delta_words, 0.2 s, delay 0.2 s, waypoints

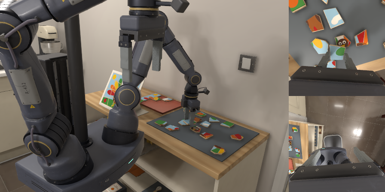R -1 133 528, 0 100 0, -55 0 -84, 110. L 236 526 1078, 0 100 -1, 27 0 -96, 48. Base. Camera 587, 1 35 94, 100 -2 0

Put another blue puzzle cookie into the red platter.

R right 0 tipaway 0 L left 20 away 103 cw 16 close 5 B500500499
